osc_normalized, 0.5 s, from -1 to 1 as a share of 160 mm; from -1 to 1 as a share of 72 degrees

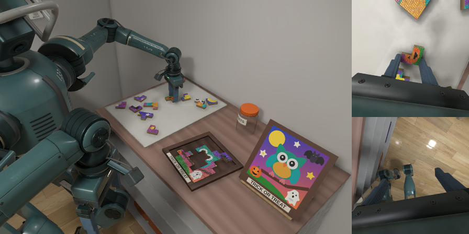R 354 -219 251, 0 0 -100, 0 -100 0, 110. L 337 552 24, 0 1 -100, -58 81 1, 44. Base. Camera 566 -532 756, -15 78 -61, 98 20 1

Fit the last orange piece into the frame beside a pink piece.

[0.000, 0.000, 0.000, 0.000, 0.000, 0.000, -1.00, 0.044, -0.200, 0.162, 0.000, 0.000, 0.124, 0.26, 0.000, 0.000, 0.000]
